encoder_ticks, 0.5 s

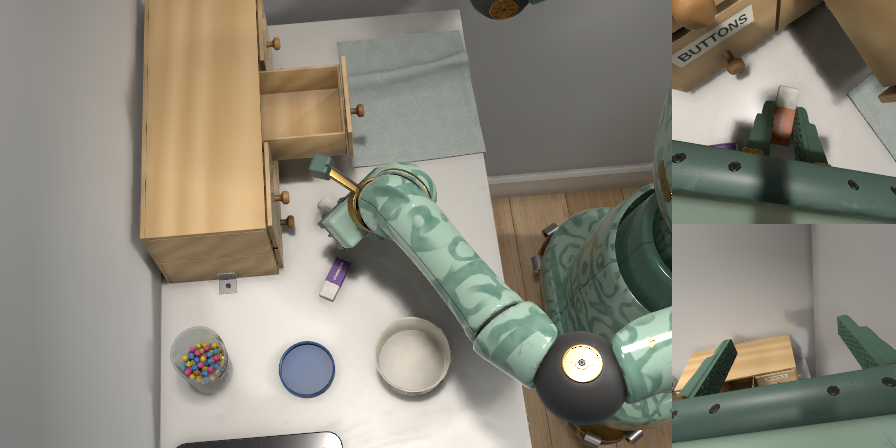R joints 70 1 5 131 57 -147 -129, 553 -284 421, 97 -8 -21, -7 -100 6, 110. L joints 93 20 -96 81 -123 60 2, 620 6 34, 34 -36 -87, -74 -67 -1, 21. Torso joints 257. Camera 617 507 1119, 1 -41 -91, -100 8 -4
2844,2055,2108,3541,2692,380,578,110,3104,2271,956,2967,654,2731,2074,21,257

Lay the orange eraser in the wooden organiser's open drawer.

2841,2057,2108,3541,2691,384,577,110,3253,2261,964,3037,615,2892,2281,15,257
